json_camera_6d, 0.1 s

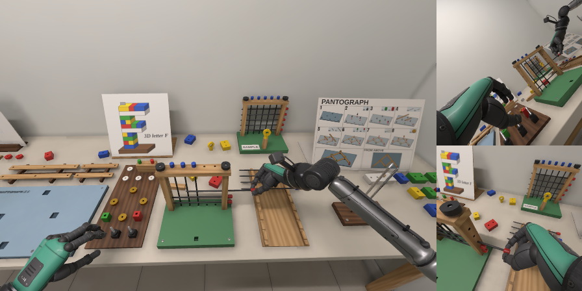R 114 138 580, -51 72 47, 0 -55 84, 1, tips 15 35 124, 16 58 125, 6 45 62, -10 43 56, -22 41 51. L -305 243 460, 34 8 94, -31 95 4, 36, tips 19 -16 126, 21 -67 126, 4 -67 125, -9 -33 68, -20 -33 62. Base. Head 0 35. Camera 1355, 0 -77 -64
{"right": {"position": [0.114, 0.138, 0.580], "rotation": [-0.858, -0.428, -0.285, -0.003, -0.550, 0.835], "gripper": 0.001, "thumb": [0.015, 0.035, 0.124], "index": [0.016, 0.058, 0.125], "middle": [0.006, 0.045, 0.062], "ring": [-0.010, 0.043, 0.056], "little": [-0.022, 0.041, 0.051]}, "left": {"position": [-0.305, 0.243, 0.460], "rotation": [0.887, 0.304, -0.348, -0.311, 0.950, 0.036], "gripper": 0.036, "thumb": [0.019, -0.016, 0.126], "index": [0.021, -0.067, 0.126], "middle": [0.004, -0.067, 0.125], "ring": [-0.009, -0.033, 0.068], "little": [-0.020, -0.033, 0.062]}, "base": [0.000, 0.000, 0.000], "head": [0.002, 0.616]}

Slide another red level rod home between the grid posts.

{"right": {"position": [0.090, 0.138, 0.579], "rotation": [-0.858, -0.428, -0.285, -0.002, -0.551, 0.834], "gripper": 0.000, "thumb": [0.016, 0.046, 0.120], "index": [0.018, 0.048, 0.122], "middle": [0.006, 0.045, 0.062], "ring": [-0.010, 0.043, 0.055], "little": [-0.021, 0.041, 0.051]}, "left": {"position": [-0.305, 0.243, 0.460], "rotation": [0.887, 0.304, -0.348, -0.311, 0.950, 0.036], "gripper": 0.036, "thumb": [0.019, -0.016, 0.126], "index": [0.021, -0.067, 0.126], "middle": [0.004, -0.067, 0.125], "ring": [-0.010, -0.033, 0.067], "little": [-0.019, -0.033, 0.062]}, "base": [0.000, 0.000, 0.000], "head": [0.003, 0.617]}
